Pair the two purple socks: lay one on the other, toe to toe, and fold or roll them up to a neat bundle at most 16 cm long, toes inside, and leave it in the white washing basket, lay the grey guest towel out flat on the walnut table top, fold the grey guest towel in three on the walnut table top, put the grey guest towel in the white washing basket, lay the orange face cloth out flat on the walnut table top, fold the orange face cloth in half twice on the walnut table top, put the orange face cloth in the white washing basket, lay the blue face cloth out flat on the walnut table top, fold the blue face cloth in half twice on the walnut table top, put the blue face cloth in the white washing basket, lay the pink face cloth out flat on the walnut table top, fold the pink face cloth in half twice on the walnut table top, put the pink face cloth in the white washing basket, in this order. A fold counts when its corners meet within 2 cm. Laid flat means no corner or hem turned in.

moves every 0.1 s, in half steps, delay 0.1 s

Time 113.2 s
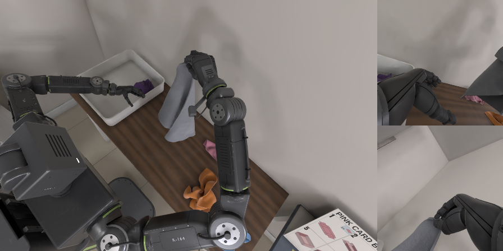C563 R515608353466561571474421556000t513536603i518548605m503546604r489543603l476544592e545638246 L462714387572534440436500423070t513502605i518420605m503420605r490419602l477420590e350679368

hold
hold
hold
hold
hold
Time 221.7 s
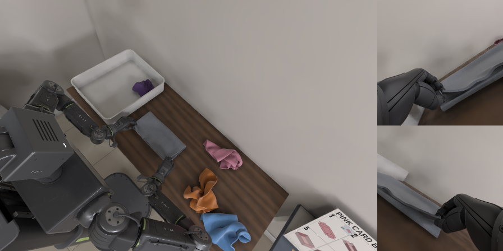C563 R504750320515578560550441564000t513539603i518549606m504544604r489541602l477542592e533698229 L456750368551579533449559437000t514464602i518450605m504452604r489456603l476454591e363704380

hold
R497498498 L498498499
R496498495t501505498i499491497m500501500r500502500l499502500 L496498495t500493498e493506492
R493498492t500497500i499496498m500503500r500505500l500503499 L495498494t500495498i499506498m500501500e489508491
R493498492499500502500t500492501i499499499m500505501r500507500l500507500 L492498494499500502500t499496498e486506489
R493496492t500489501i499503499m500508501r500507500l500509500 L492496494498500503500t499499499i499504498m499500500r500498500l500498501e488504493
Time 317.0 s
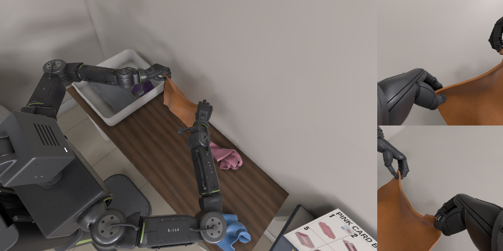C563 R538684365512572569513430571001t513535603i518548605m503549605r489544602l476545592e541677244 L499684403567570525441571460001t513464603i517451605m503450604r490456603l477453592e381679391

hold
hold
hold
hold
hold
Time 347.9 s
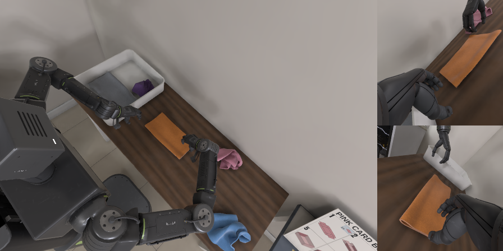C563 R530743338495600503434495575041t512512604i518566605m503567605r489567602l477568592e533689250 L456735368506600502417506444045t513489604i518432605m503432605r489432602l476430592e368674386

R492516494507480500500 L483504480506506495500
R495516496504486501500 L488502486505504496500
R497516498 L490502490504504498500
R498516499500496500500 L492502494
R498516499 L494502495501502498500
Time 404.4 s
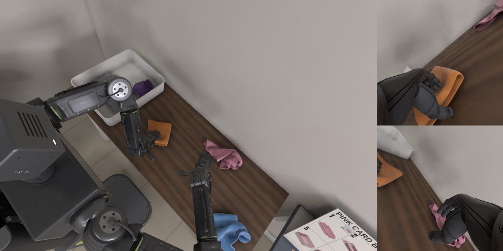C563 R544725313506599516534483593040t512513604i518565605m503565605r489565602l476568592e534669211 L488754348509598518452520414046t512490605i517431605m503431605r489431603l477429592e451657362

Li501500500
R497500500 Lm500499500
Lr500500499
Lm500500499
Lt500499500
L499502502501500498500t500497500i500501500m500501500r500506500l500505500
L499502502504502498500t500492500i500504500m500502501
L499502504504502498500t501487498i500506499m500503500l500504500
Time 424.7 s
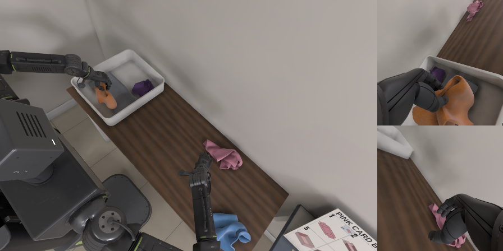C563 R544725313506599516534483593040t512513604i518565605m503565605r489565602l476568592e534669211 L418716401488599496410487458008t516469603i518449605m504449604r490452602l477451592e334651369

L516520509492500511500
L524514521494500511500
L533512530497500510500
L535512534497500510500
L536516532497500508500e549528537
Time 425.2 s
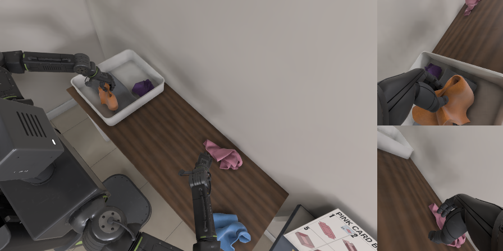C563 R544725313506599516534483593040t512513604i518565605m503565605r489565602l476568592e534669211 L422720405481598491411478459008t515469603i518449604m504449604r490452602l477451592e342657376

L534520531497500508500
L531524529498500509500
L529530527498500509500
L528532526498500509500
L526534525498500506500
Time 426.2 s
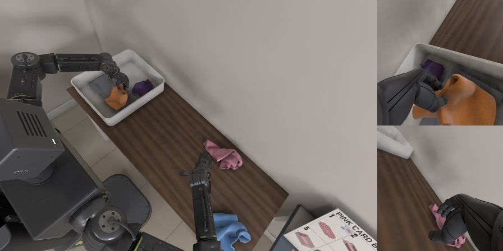C563 R544726313506599516534483593040t512513604i518565605m503565605r489565602l476568592e534669211 L435735418468593485415465461008t515469603i518449604m504449604r490452602l477451592e363669386

L515540514498500506500
L512540511498500506500
L510538510498500506500
L507528508
L505520504500500503500
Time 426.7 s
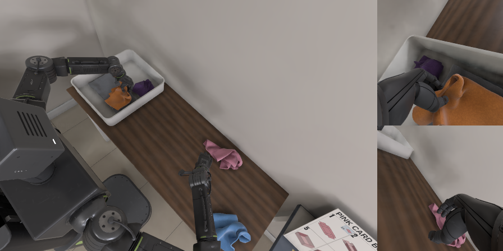C563 R544726313506599516534483593040t512513604i518565605m503565605r489565602l476568592e534669211 L438743421464592483417460461008t515469603i518449604m504449604r490452602l477451592e370673387

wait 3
L498500499
hold
L497500500
L497502500
hold
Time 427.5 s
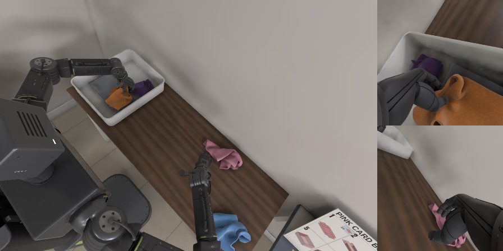C563 R544726313506599516534483593040t512513604i518565605m503565605r489565602l476568592e534669211 L438745421463591483417459461008t515469603i518449604m504449604r490452602l477451592e371674387

hold
hold
L497494498
L494486495501500498500
L489474492502500494500
L487464488504500491500
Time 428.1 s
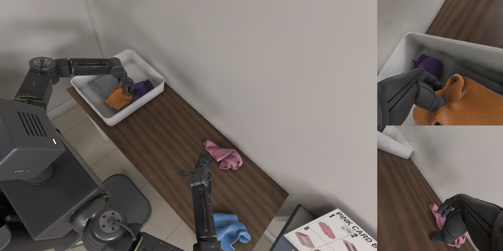C563 R544726313506599516534483593040t512513604i518565605m503565605r489565602l476568592e534669211 L437742420465592484417461461008t515469603i518449604m504449604r490452602l477451592e369673387

L483454482504500488500
L482450481504500488500
L478448479504500488500
L475448476506500489500
L475446473506500489500m500502500
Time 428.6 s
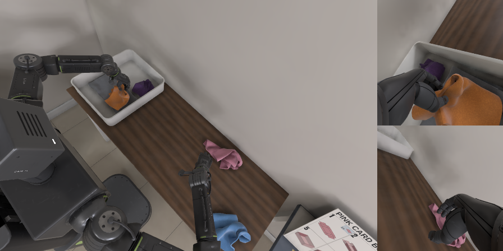C563 R544726313506599516534483593040t512513604i518565605m503565605r489565602l476568592e534669211 L433731416473596489413471459008t515469603i518449605m504449604r490452602l477451592e358667384

L473444472504500488500
L473440472505500486500
L476436472506500482500i499507498l500501500
L481432473507500480500
L483428472508500479500t499490497m500503499
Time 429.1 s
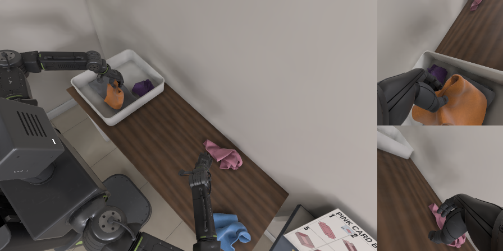C563 R544726313506599516534483593040t512513604i518565605m503565605r489565602l476568592e534669211 L429719411484598493411483458008t515469603i517448605m504449605r490452602l477451592e346660378

L491426476508500479500
L498426479508500479500
L514424478510500477500t499489496i500508498r500502500
L528426473510500477500
L540442467510500477500
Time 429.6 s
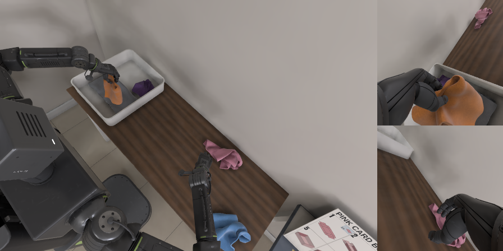C563 R544725313506599516534483593040t512513604i518565605m503565605r489565602l476568592e534669211 L432701406502600502410503457007t515468603i517448605m504449605r489453603l477452592e338653373

L548462463508502479500i500509497l500501500
L557478458508502479500m500504499
L568490453508502479500
L577496448508500479500
L584498446507500480500
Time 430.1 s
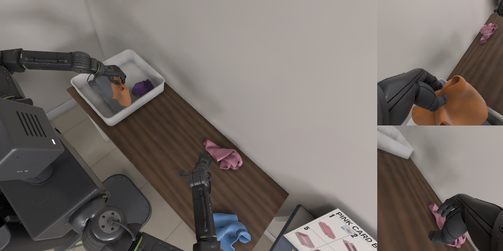C563 R544725313506599516534483593040t512513604i518565605m503565605r489565602l476568592e534669211 L445698398516598508411518459007t515468603i518448606m504449605r489453603l477452592e342656376

L588498446509502482500e561532541
L590498448509502482500
L586500452510502480500
L581502459508504479500
L581512469507504478500
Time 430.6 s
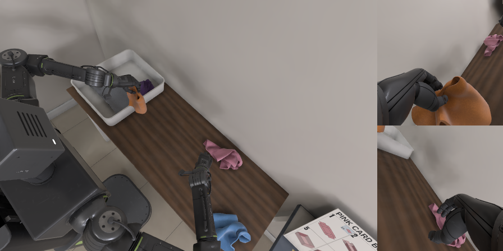C563 R544726313506599516534483593040t512513604i518565605m503565605r489565602l476568592e534669211 L465698387530594514414533462007t515467603i518448606m504449606r489453603l477452592e357664384

L581522479505506476500
L579536485504508478500
L573546490503508480500
L558550493502506481500
L539552495502504481500
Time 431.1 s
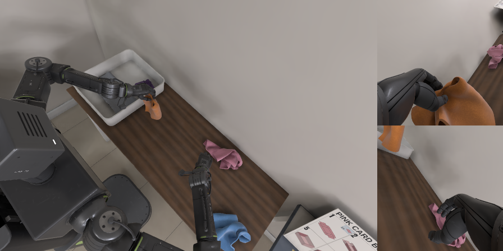C563 R544726313506599516534483593040t512513604i518565605m503565605r489565602l476568592e534669211 L484707384546588514419548467007t515467603i518447606m503449606r489453603l477452592e370676386

L524552495499504484500
L514552495500504487500
L507542498499502492500
L503530500499502494500
hold
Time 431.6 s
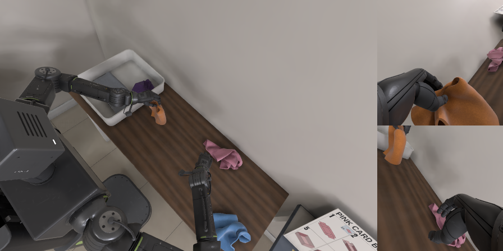C563 R544726313506599516534483593040t512513604i518565605m503565605r489565602l476568592e534669211 L487716383553584512422554468007t515467603i518447606m503449606r489453603l477452592e371685383

L498506499501500498500
hold
hold
hold
L497498500
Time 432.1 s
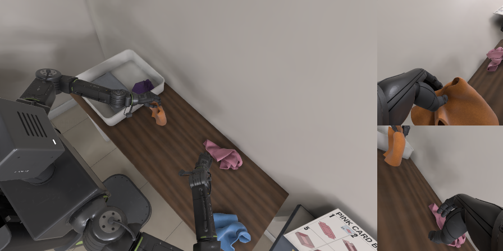C563 R544726313506599516534483593040t512513604i518565605m503565605r489565602l476568592e534669211 L487717383553584513422554469007t515467603i518447606m503449606r489453603l477452592e371685383

hold
hold
L497496500
hold
hold
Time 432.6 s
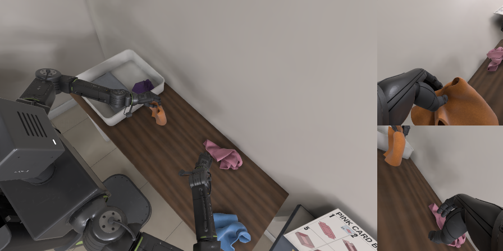C563 R544726313506599516534483593040t512513604i518565605m503565605r489565602l476568592e534669211 L487716384553584513422554469007t515467603i518447606m503449606r489453603l477452592e371685383

hold
hold
hold
hold
hold
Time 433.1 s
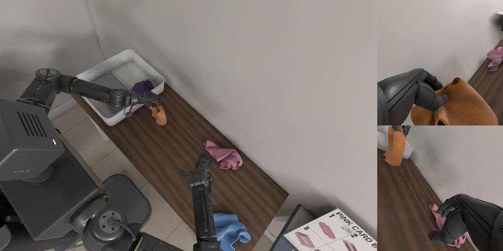C563 R544726313506599516534483593040t512513604i518565605m503565605r489565602l476568592e534669211 L487716384553584513422554469007t515467603i518447606m503449606r489453603l477452592e371685383

hold
hold
L498504499498502499500
L498510499498506499500
L497522498498510499500
L492528497498512499500
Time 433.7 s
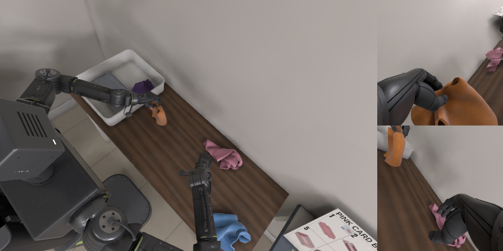C563 R544726313506599516534483593040t512513604i518565605m503565605r489565602l476568592e534669211 L487719383554584510421554471007t515467603i518447606m503449606r489453603l477452592e371685383

L487530490498512499500
L482524484500510500500
L474518475502506501500
L467514467503504502500
L462514461503502502500e474500491
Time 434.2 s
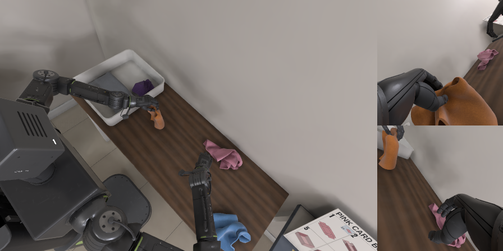C563 R544726313506599516534483593040t512513604i518565605m503565605r489565602l476568592e534669211 L482724379554584507419554476007t516467603i518447606m503449606r489453603l477452592e367686381

L461516458505500504500
L463518459504498505500
L465524461504496508500
L466528462504496508500
L467532460504496511500
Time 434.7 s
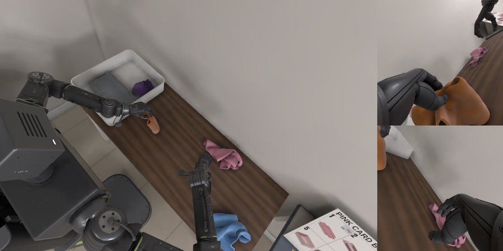C563 R544726313506599516534483593040t512513604i518565605m503565605r489565602l476568592e534669211 L474729370549586511417550476007t516467603i518447606m503449606r489453603l477452592e362688378

L471534463504496511500
L474538465503496512500
L478540463502494514500
L483542462501492516500
L491542463501490516500
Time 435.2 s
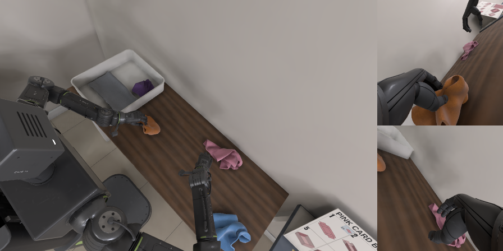C563 R544726313506599516534483593040t512513604i518565605m503565605r489565602l476568592e534669211 L469737363541590514414543473007t516467603i518448605m503449606r489453603l477452592e361692376

L496542462499490514500
L499540462498492513500
L502536464498492513500e533530490
L508534463496492512500
L513530462494492511500
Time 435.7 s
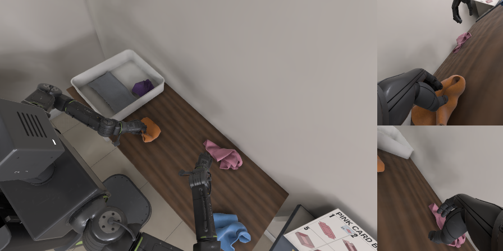C563 R544726313506599516534483593040t512513604i518565605m503565605r489565602l476568592e534669211 L469747354529594515412533466007t515468603i518448605m503449605r489453603l477452592e367700373

L517528460493494510500
L519524462491494508500
L516518469492496507500
L511512478495496504500
L506506489
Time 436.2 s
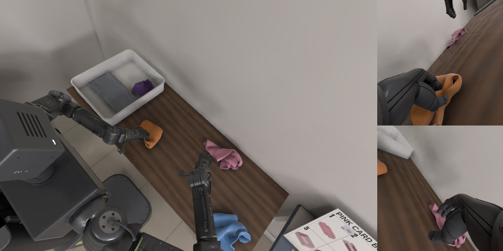C563 R544726313506599516534483593040t512513604i518565605m503565605r489565602l476568592e534669211 L473751348524596511412526461007t515468603i518448605m503450605r489453603l477452592e375707369

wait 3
L498502499
L497502498
L492502497t499492497i500506498m500502499r500499500l500499500
L491502496t498500500i500501500m500499500r500495500l500495500
L489502494t498509501i500495500m500493500r500490500l500492500
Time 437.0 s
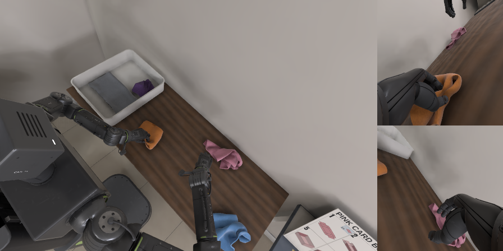C563 R544726313506599516534483593040t512513604i518565605m503565605r489565602l476568592e534669211 L473752347524597511412526461008t515469604i518448605m503449605r489452603l477452592e375707368

L489502494t497506501i500498500m500497500r500494500l500494500
L490500497t498510500i500493500m500492500r500492500l501493500
L490500497t499504500i500497500m500496501r500498500l500496500
L490500497t500507500i500491500m500491501r500493500l500492500
Lt500502500i500496500m500495500r500498500l500496500
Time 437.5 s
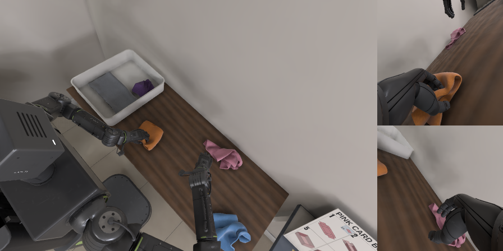C563 R544726313506599516534483593040t512513604i518565605m503565605r489565602l476568592e534669211 L471752346524597511412526461028t512480604i518440605m503440605r489441603l477440592e373707368

L492500497t500506500i500493500m500490500r500493499l500492500
Lt500502500i500499500m500494500r500497499l500497500
L494500498t500507500i500495500m500490499r500493500l500493499
Lm500497500
Lm500501500r500496500
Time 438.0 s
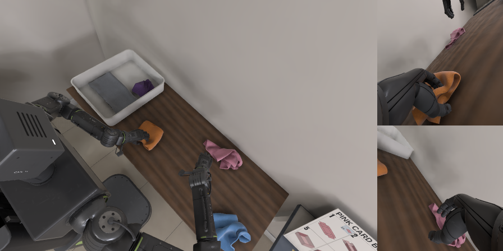C563 R544726313506599516534483593040t512513604i518565605m503565605r489565602l476568592e534669211 L470752346524597511412526461045t512488605i518433605m503428605r489433602l477431592e372707368

hold
L498496499
L498492499
L497482498501500498500
L496470499501500496500
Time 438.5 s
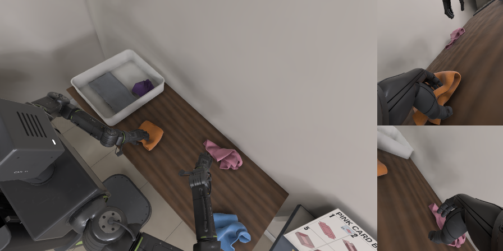C563 R544726313506599516534483593040t512513604i518565605m503565605r489565602l476568592e534669211 L470751346524596511412526461046t512489604i518431605m503431605r489431602l477430591e372707368

L496460499502500494500
L497458500502500494500
L497464500502500494500e500488510
L498472503502502494500
L497476510502504494500
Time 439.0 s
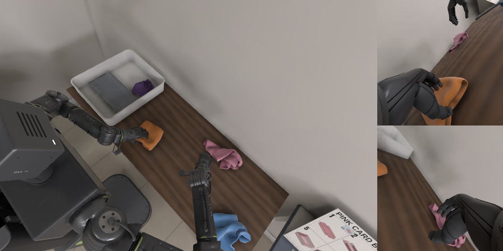C563 R544726313506599516534483593040t512513604i518565605m503565605r489565602l476568592e534669211 L469744346527595512413530461046t512489604i518431605m503431605r489431602l477430591e371705370

L496480522502506494500
L495484536502508494500
L494486548502512494500
L491486561502516494500
L490486573502518494500
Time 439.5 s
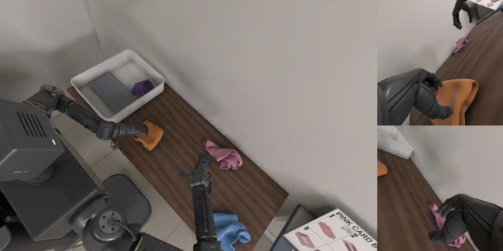C563 R544726313506599516534483593040t512513604i518565605m503565605r489565602l476568592e534669211 L469740353532594512412534467046t512489604i518431605m503431605r489431602l477430591e366697374

L490490583502520494500
L490490590502522494500
L489492594502524494500
L489494594502524494500
L489494577501520496500
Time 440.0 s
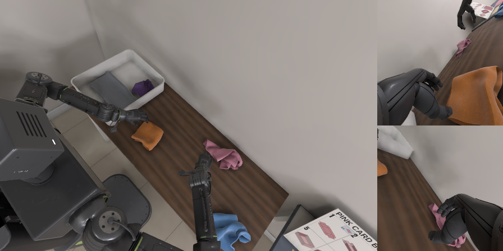C563 R544726313506599516534483593040t512513604i518565605m503565605r489565602l476568592e534669211 L467738371538592508409538483046t512489604i518431605m503431605r489431602l477430591e359683379

L492494557501514496500
L494496531
hold
hold
hold
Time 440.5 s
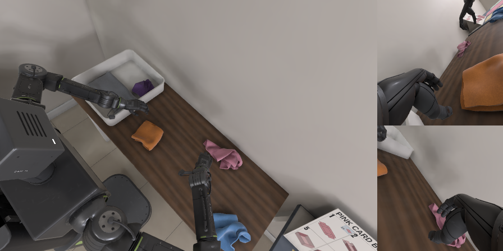C563 R544726313506599516534483593040t512513604i518565605m503565605r489565602l476568592e534669211 L466737381540591505409540491046t512489604i518431605m503431605r489431602l477430591e358678381

hold
hold
L500500497
L501502496
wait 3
R488500506500502500500t500499500i500501500m500501500r500501500l500501500 L495498496
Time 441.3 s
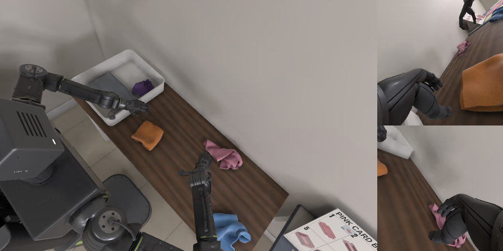C563 R544726313506599516534483593040t512513604i518565605m503565605r489565602l476568592e534669211 L466738381540591505409540491046t512489604i518431605m503431605r489431602l477430591e359679381

R476502515t500497500i500503500m500503500r500503500l500503500 L490496493
R454506531499506502500r500503500 L484496485500498500500
R436508542496508502500m500502500 L477496480
R423510552493510502500t500497500i500503500m500503500r500503500l501503500 L474496478498496499500
R418512556493510502500l501502500 L471494475500496497500
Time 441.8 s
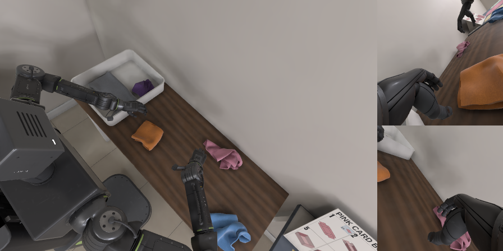C563 R534727320505599514538485591046t512510604i518569605m503569605r489569602l477572592e535675219 L463737378540591505409540489046t512489604i518431605m503431605r489431602l477430591e355679379

R418514556493510502500t500496500i500504500m500504500r500504500l500503500 L469496474
R419514554495510504500t501498500i500502500m500502500r500502500l500501500e501546588 L468496473501498498500
R420514552495508504500t501497500i500503500m500503500r500504500l500502500 L466498472501496498500
R424514550495508504500r500502500 L465498471500496497500
R425514549493508502500t500496500i500503500m500503500r500503500l500503499 L465498471500496497500
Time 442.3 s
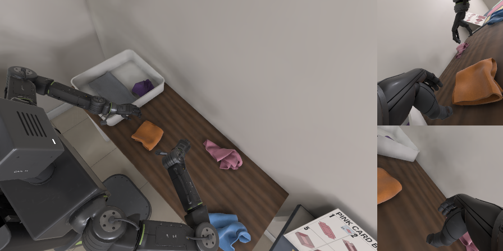C563 R515731333503600508546491588056t513505604i518573605m503574605r489574603l477575592e535686238 L455736372542591507410542486046t512489604i518431605m503431605r489431602l477430591e348678375

R427514547494508501500t500498500l500502499 L466498469500496497500e475488486
R429514544496508502500t500497500i500503500m500503500r500503500l500503499 L464500468500496497500e474484488
R429514544496506502500l500502499e478520582 L464500468501496496500
R430516543496506502500t500498500i500502500m500502500r500502500l500502499e480506586 L460502467502496494500
R426516544496506502500t500498500i500502500m500502500r500502500l500502499e486480598 L458504466502496491500
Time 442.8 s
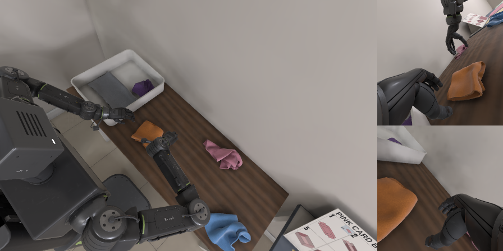C563 R501734342502600504550495586062t513502604i518577605m503577605r489577603l477577591e530692257 L448736366544589509412545484046t512489604i518431605m503431605r489431602l477430591e342675372

R426516544498506503500t500498500e489456607 L455508463503496490500
R427514543498506503500t500498500i500502500m500502500r500502500e487442610 L453510462502496487500
R433514539496506502500e477446603 L453512462504496485500
R435516536496506502500t500499500l499503499e468458591 L455514461503496482500
R444516531e466476572 L457514460503496482500
